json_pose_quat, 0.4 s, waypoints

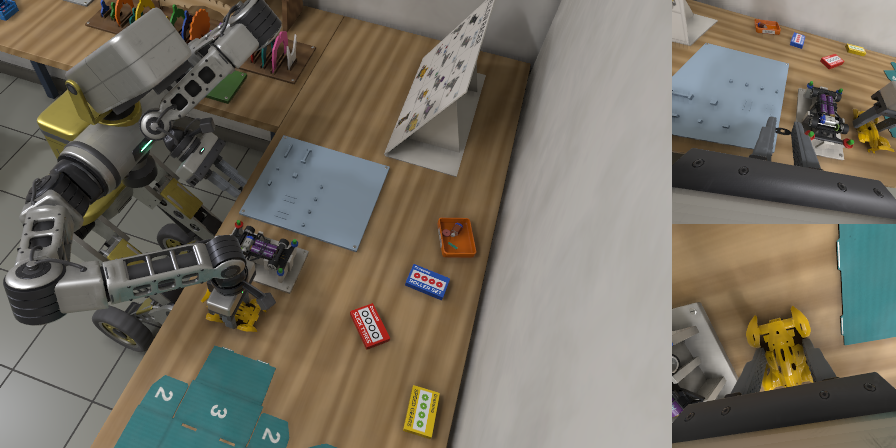R 445 -225 15, 1 0 -100, 8 -100 0, 51. L 326 -3 107, 81 6 -59, 8 -100 0, 23. Base. Camera 784 -617 1034, -20 54 -82, 91 41 5
{"right": {"position": [0.445, -0.225, 0.015], "rotation": [0.001, -0.999, -0.038, -0.003], "gripper": 0.051}, "left": {"position": [0.326, -0.003, 0.107], "rotation": [0.017, -0.890, -0.034, -0.455], "gripper": 0.023}, "base": [0.000, 0.000, 0.000]}

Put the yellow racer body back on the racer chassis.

{"right": {"position": [0.445, -0.225, 0.024], "gripper": 0.049}, "left": {"gripper": 0.000}}
